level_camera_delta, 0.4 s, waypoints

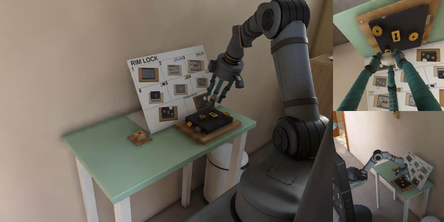R 199 454 969, -19 93 31, -42 21 -89, 43. Base. Camera 558, 1 47 88, 100 -1 0

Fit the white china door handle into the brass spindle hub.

R501504499501495502489
